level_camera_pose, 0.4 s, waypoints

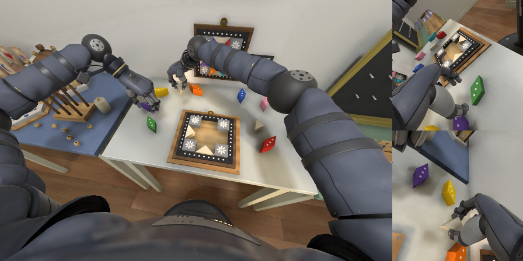R -79 417 539, 6 99 13, -88 0 47, 24, tips 16 25 124, 24 62 125, 6 66 125, -10 40 59, -21 40 53. L -195 393 381, 0 100 0, -95 0 32, 50, tips 15 -15 124, 24 -79 126, 7 -79 125, -10 -40 66, -22 -39 60. Base. Camera 490, 0 83 56, 100 0 0
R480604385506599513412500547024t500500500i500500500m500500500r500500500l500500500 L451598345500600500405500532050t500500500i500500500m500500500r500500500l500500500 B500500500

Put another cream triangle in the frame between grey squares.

R493597367506599512410500544009t500511497i499495499m500494499r500501498l500501497
